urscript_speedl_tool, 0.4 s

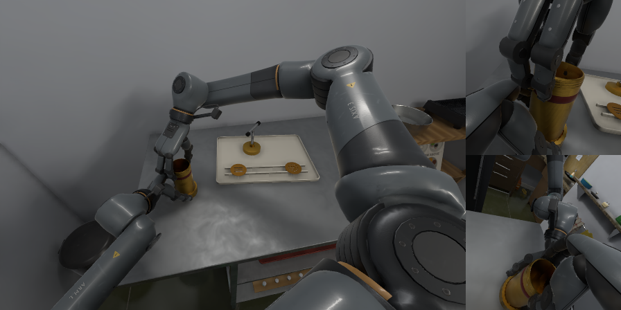R -155 399 384, 0 100 1, -54 1 -84, 51, tips 16 12 124, 27 81 125, 6 80 124, -14 42 56. L -157 489 381, 64 69 34, 44 4 -90, 63, tips 17 -6 124, 27 -82 124, 6 -89 124, -14 -43 57. Base. Head -32 42. Camera 1331, 0 67 74, 100 0 0

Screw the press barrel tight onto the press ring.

speedl(in_tool([0.001, -0.001, -0.002, 0.02, 0.00, 1.97]), a=5) # right
rq_move(159) # right
set_thumb([0.000, 0.000, 0.000]) # right
set_index([0.000, 0.000, 0.000]) # right
set_middle([0.000, 0.000, 0.000]) # right
set_ring([0.000, 0.000, 0.000]) # right
speedl(in_tool([0.000, 0.000, 0.000, 0.00, 0.00, 0.00]), a=5) # left
rq_move(127) # left
set_thumb([0.000, 0.000, 0.000]) # left
set_index([0.000, 0.000, 0.000]) # left
set_middle([0.000, 0.000, 0.000]) # left
set_ring([0.000, 0.000, 0.000]) # left
set_base([0.000, 0.000, 0.000])
set_head([0.00, 0.00])
